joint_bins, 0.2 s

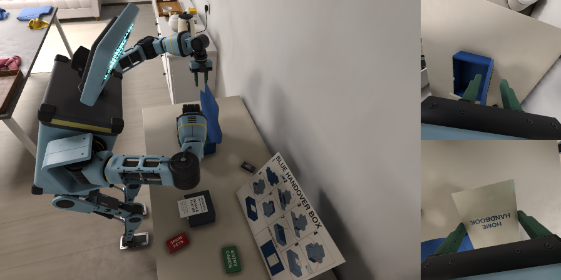R joints 122 24 -96 105 92 -85 5, 463 -65 126, 0 0 -100, -97 25 0, 104. L joints 122 41 -77 80 99 -100 -45, 578 246 247, -2 -18 -98, 100 5 -3, 40. Torso joints 391. Base. Camera 335 -793 997, 19 63 -75, 97 -25 3

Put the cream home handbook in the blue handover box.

124 100 130 101 127 126 109 228 128 128 128 128 128 128 128 93 128 128 128 128
